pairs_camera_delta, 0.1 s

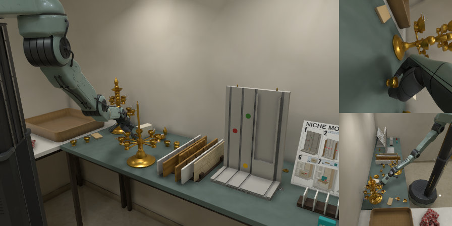R -243 146 1788, 55 70 45, -40 -25 88, 19, tips 20 30 149, 20 83 150, 8 52 81, -13 48 73. Base. Camera 1484, -3 -96 -29

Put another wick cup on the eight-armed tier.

position x=+0 y=-20 z=-8 grip=-15 thumb thumb_x=+1 thumb_y=+11 thumb_z=-2 index index_x=+1 index_y=-10 index_z=-2 middle middle_x=+0 middle_y=+0 middle_z=-4 ring ring_x=+0 ring_y=+1 ring_z=-2 | base forward=+0 left=+0 turn_left=+0.0
